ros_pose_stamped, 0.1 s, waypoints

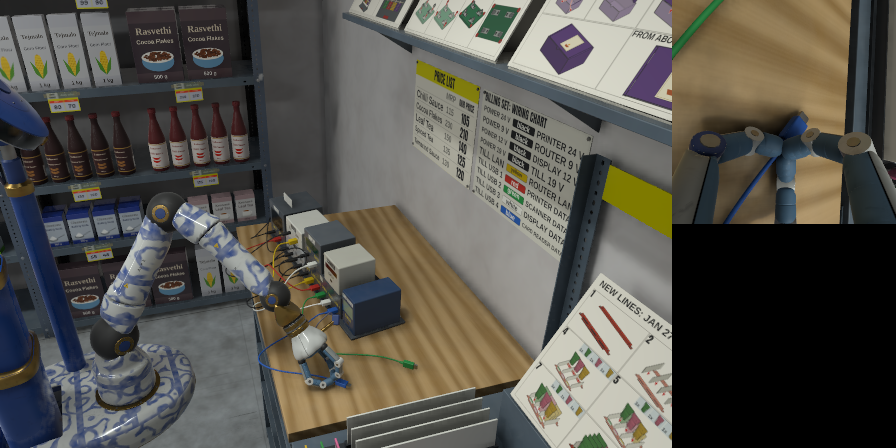R 518 -297 860, 36 -54 -76, -52 -79 32, 1, tips 0 -9 132, 5 3 130, -8 7 132. Base. Camera 115 -1173 1790, 38 80 -46, 90 -43 -2
pose: {position: {x: 0.5176, y: -0.2970, z: 0.8596}, orientation: {x: 0.912, y: -0.218, z: 0.255, w: 0.237}}
gripper: {position: 0.0009}
thumb: {thumb_x: 0.0000, thumb_y: -0.0093, thumb_z: 0.1321}
index: {index_x: 0.0054, index_y: 0.0030, index_z: 0.1300}
middle: {middle_x: -0.0075, middle_y: 0.0065, middle_z: 0.1323}
base: {forward: 0.0000, left: 0.0000, turn_left: 0.000}

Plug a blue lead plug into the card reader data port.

pose: {position: {x: 0.5141, y: -0.2862, z: 0.8849}, orientation: {x: 0.912, y: -0.218, z: 0.255, w: 0.238}}
gripper: {position: 0.0000}
thumb: {thumb_x: 0.0000, thumb_y: -0.0033, thumb_z: 0.1281}
index: {index_x: -0.0006, index_y: 0.0000, index_z: 0.1260}
middle: {middle_x: 0.0005, middle_y: -0.0005, middle_z: 0.1253}
base: {forward: 0.0002, left: -0.0002, turn_left: 0.001}
